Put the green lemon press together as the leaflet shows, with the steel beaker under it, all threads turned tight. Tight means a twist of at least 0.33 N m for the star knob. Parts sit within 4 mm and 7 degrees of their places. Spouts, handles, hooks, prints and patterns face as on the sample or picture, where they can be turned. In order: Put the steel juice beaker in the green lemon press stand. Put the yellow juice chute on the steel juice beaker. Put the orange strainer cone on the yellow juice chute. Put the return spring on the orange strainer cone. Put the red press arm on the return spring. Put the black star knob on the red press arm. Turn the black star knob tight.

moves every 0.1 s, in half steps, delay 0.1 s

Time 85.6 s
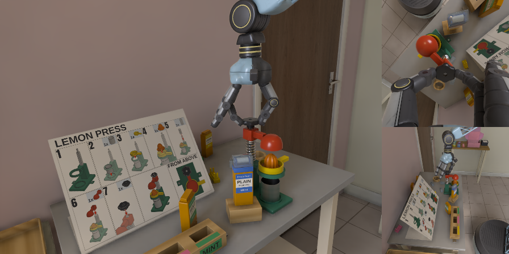C518 R542560427500600499404500526037t500469675i530603673m500529677r470601674e613441351

R498498500500602498500e460480481
R500498500500600500500
R500498500500600500500
R500498500498600500500
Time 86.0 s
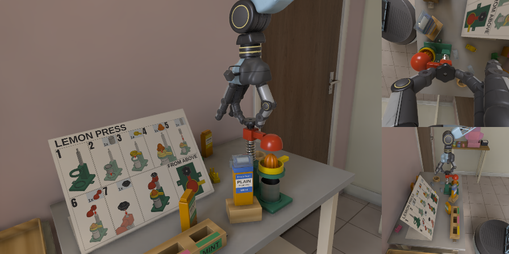C518 R542560427500600499445500583037t500469675i530603673m500529677r470601674e605436347

R500498502498600498500
R500498502500598498500e465490488
R500498500500596498500
R500498500500596500500
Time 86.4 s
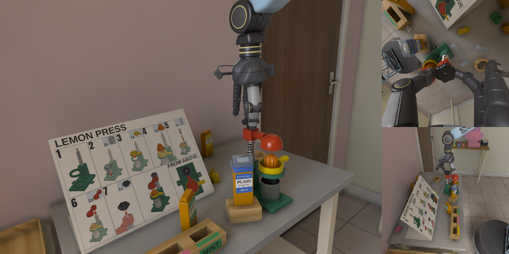C518 R542560427500600499512501599037t500469675i530603673m500529677r470601674e597433344

R500498502500598500500
R500498500500598500500
R500498500500596500500
R502498500498596500500e475496491
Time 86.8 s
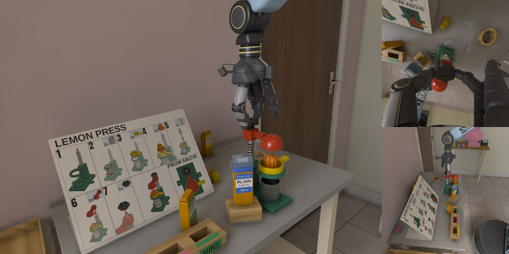C518 R542560427500600500573500568037t500469675i530603673m500529677r470601674e590431341

R502498500498596500500
R502498500500598500500
R500498500500598500500
R500498500500596500500
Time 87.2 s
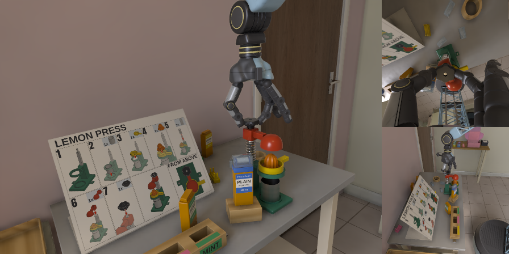C518 R542560428500600499600500507037t500469675i530603673m500529677r470601674e584430339

R502498500500596500500e475498491
R502498500500596500500
R502498500500592500500
R502498500500576500500
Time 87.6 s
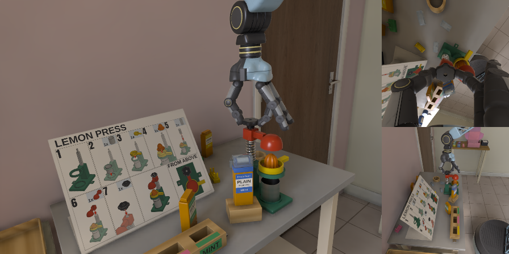C518 R542560428500600499581500442037t500469675i530603673m500529677r470601674e578430336

R500498500500556500500
R500498500500528500500
R502498500500510500500
hold
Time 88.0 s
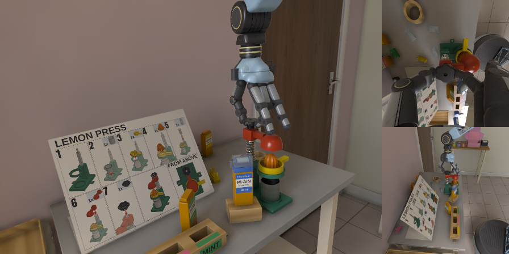C518 R542560428500600499551499414037t500469675i530603673m500529677r470601674e574430335

hold
R500496498t500521493i500503498m500468488r500499500
Rt500506499i500501499m500490498r500499500
Rt500499500i500501500m500500501r500501500
Rm500501500r500501500
